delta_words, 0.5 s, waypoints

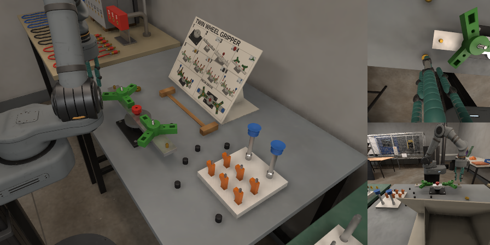R -358 574 942, -2 100 6, 99 3 -13, 45. Base. Camera 1523, 0 63 78, 100 0 0

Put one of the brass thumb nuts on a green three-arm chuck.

R left 4 down 59 away 1 tipnear 3 ccw 11 tipright 1
